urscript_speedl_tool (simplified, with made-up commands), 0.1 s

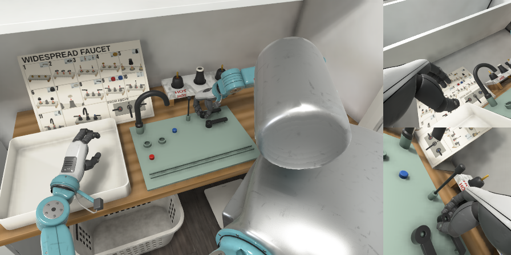R 58 683 802, 0 100 0, -75 0 66, 19, tips 15 29 124, 21 63 125, 4 63 126. L -265 561 508, 15 52 84, 8 84 -53, 40, tips 15 -19 124, 21 -75 125, 4 -74 125. Base. Camera 709, 1 69 73, 100 -2 0

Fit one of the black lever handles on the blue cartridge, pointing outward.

right: speedl(in_tool([0.001, 0.000, -0.080, 0.00, 0.00, 0.00]), a=5)
right: rq_move(244)
right: set_thumb([0.000, 0.000, 0.000])
right: set_index([0.000, 0.000, 0.000])
right: set_middle([0.000, 0.000, 0.000])
left: speedl(in_tool([0.000, 0.000, 0.000, 0.00, 0.00, 0.00]), a=5)
left: rq_move(148)
left: set_thumb([0.000, 0.000, 0.000])
left: set_index([0.000, 0.000, 0.000])
left: set_middle([0.000, 0.000, 0.000])
set_base([0.000, 0.000, 0.00])
